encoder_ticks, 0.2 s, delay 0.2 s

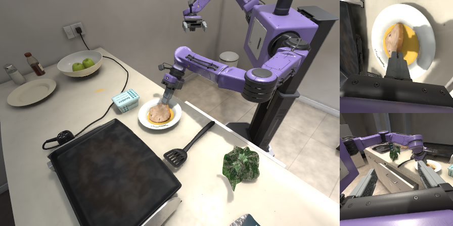R joints 144 45 27 113 61 -70 76, 437 -58 268, -14 99 -7, 99 14 6, 94. L joints 94 54 83 104 21 110 -29, 588 318 85, 40 42 -81, -56 -58 -58, 2. Torso joints 748. Camera 493 931 622, 9 -70 -71, -100 -6 -7
3691,2556,2360,3332,2739,1251,2916,94,3121,2665,2998,3227,2285,3297,1717,2,748

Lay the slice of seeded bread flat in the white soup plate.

3691,2557,2360,3332,2739,1251,2916,94,3070,2663,3033,3204,2326,3277,1712,6,748
